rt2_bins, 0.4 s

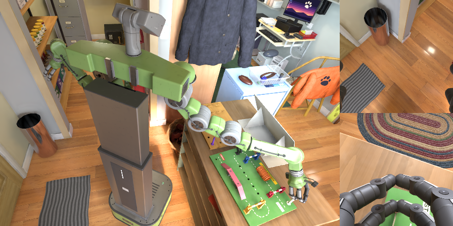R 68 -911 117, -29 -51 -81, -87 49 0, 0, tips 18 -7 146, 18 6 146, -18 6 146, -18 -5 146. L 138 678 314, 8 49 -87, 99 -17 0, 126, tips 18 74 147, 18 -74 147, -18 -74 147, -18 74 147. Base. Camera -605 -420 1093, 67 25 -70, 41 -91 6

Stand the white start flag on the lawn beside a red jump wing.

0 129 128 143 128 128 128 255 128 128 128 128 128 128 128 130 128 128 127 128 128 127 128 128 128 128 0 128 128 128 128 128 128 128 128 128 128 128 128 128 128 128
